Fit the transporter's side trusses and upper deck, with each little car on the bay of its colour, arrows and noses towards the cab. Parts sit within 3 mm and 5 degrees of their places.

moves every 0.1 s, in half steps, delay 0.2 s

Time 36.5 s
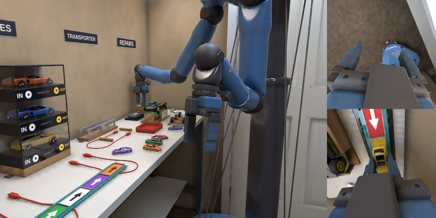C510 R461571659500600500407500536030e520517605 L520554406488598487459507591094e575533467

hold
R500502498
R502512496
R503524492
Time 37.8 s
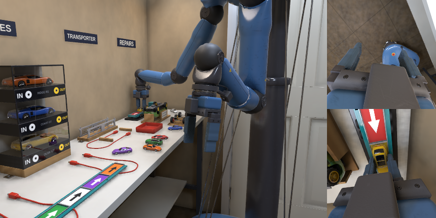C510 R461578657500600500407500536030e521518604 L520555406488598487459507591094e575533467

hold
hold
R500500500
hold
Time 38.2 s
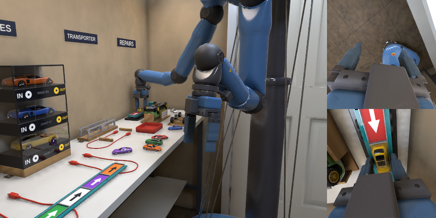C510 R461578657500600500407500536046e521518604 L520555406488598487459507591094e575533467

hold
R500488500
R500474498
R501454492500502500500
R505436482
R509426457500506500500
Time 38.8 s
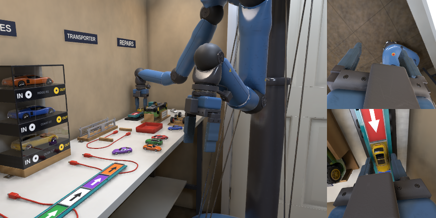C510 R461575657500600500407500536046e521518603 L520555406488598487459507591094e575533467

R513430431500512502500
R517446405505516508500
R522466386507520514500
R529486378505526514500
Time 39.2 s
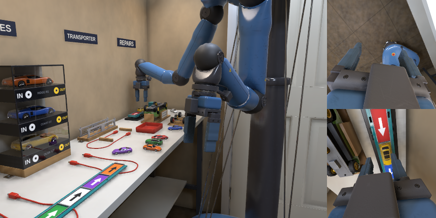C510 R463561648499600501409499541046e524522598 L520554406488598487459507591094e575533467

R534496379501530512500
R536500383499532512500
R538502391495534510500
R541502397492534507500
